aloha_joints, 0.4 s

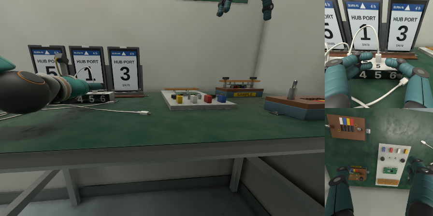R joints 159 85 -103 85 -63 108 122, 506 -339 272, 0 0 -100, 0 100 0, 126, tips 0 -75 146, 12 74 147, -12 74 147. L joints 121 59 -119 115 -18 -78 -140, 668 127 68, 99 -15 -2, -15 -99 -2, 25, tips 0 22 129, 12 -20 130, -12 -20 130. Torso joints 333. Base. Camera 180 -22 102, 94 -23 -26, -24 -97 0
[2.120, 1.022, -2.070, 2.013, -0.313, -1.363, -2.452, 0.20, 0.000, 0.022, 0.129, 0.012, -0.020, 0.130, -0.012, -0.020, 0.130, 2.780, 1.478, -1.795, 1.475, -1.100, 1.882, 2.130, 1.00, 0.000, -0.075, 0.146, 0.012, 0.074, 0.147, -0.012, 0.074, 0.147, 0.333, 0.000, 0.000, 0.000]

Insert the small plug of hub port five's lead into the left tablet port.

[2.167, 1.070, -2.025, 2.112, -0.217, -1.364, -2.453, 0.16, 0.000, 0.020, 0.129, 0.012, -0.019, 0.130, -0.012, -0.018, 0.130, 2.781, 1.479, -1.795, 1.476, -1.100, 1.883, 2.131, 1.00, 0.000, -0.075, 0.146, 0.012, 0.074, 0.147, -0.012, 0.074, 0.147, 0.333, 0.000, 0.000, 0.000]
